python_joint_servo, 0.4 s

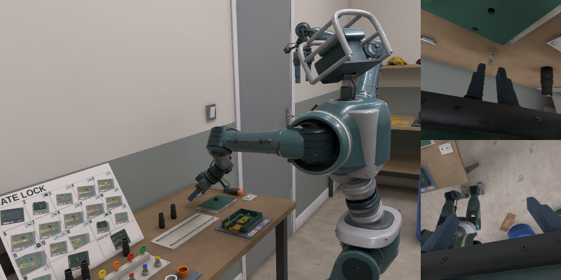R joints 7 139 21 91 -37 109 -163, 311 -358 504, 0 0 -100, 0 -100 0, 110. L joints 89 3 -124 68 51 -61 -72, 640 62 43, 67 23 -70, -32 95 0, 19. Torso joints 440. Base. Camera -288 1181 595, 58 -79 -21, -81 -58 -5
right.servo_j([0.114, 2.421, 0.363, 1.585, -0.650, 1.905, -2.844])
right.gripper.move(0.110)
left.servo_j([1.555, 0.060, -2.168, 1.191, 0.882, -1.073, -1.257])
left.gripper.move(0.019)
torso.move(0.440)
base.move(0.000, 0.000, 0.000)

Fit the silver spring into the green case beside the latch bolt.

right.servo_j([0.113, 2.422, 0.363, 1.585, -0.650, 1.904, -2.844])
left.servo_j([1.495, 0.037, -2.181, 1.131, 0.840, -1.041, -1.231])
